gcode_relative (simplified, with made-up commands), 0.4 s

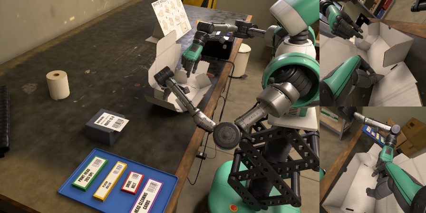R 459 18 129, 2 2 -100, 22 98 3, 24, tips 15 22 125, 15 76 126, 6 44 74, -10 40 66, -22 39 59. L 532 163 54, 26 -10 -96, 9 99 -8, 0, tips 14 -41 124, 16 -52 126, 7 -45 63, -11 -43 56, -22 -42 51. Base. Camera 205 1149 748, 27 -76 -59, -93 -37 5

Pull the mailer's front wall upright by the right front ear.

T1 G91 G1 X-21.0 Y-57.9 Z9.7 A2.2 B-2.2 C4.0 S16.0
T1 M100 (thumb) 0.4 1.7 -0.5
T1 M100 (index) 0.5 -3.7 -0.5
